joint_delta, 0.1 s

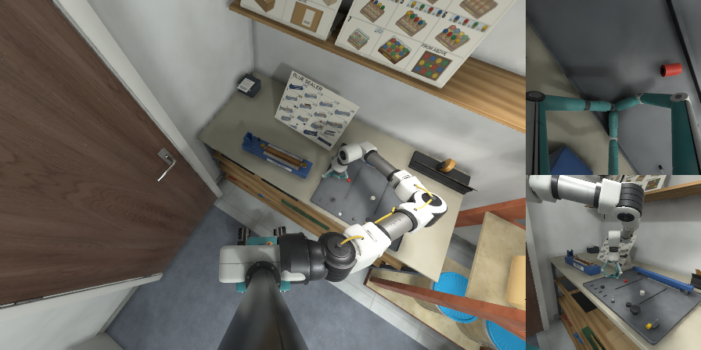R joints 64 71 -88 88 -99 66 23, 463 -418 -17, 0 1 -100, -100 7 0, 8, tips 0 -11 166, 9 4 167, -8 5 168. Torso joints 404. Base. Camera 43 -12 1103, 36 0 -93, -3 -100 -1

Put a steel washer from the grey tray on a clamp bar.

R508508504513501514503492t500507497i490495494m509494494 B500500500
